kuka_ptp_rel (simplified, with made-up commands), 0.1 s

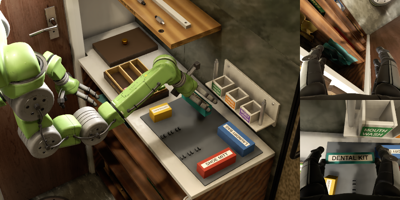R joints -5 2 57 55 154 91 -119, 694 -134 919, 61 8 -79, 13 -99 0, 126, tips 18 -73 147, 18 73 147, -18 75 146, -18 -75 146. L joints 1 -46 31 121 148 102 106, 349 204 771, 37 1 -93, -70 66 -27, 126, tips 18 74 147, 18 -74 147, -18 -74 147, -18 74 147. Torso joints 658. Base. Camera -105 -1255 2152, 35 65 -68, 88 -48 -1

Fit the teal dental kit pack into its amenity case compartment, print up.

R: PTP_REL {A1 -2.71, A2 0.24, A3 -0.27, A4 0.26, A5 -1.78, A6 -0.43, A7 2.89}
R: SET_middle({middle_x 0.0, middle_y -1.6, middle_z 0.4})
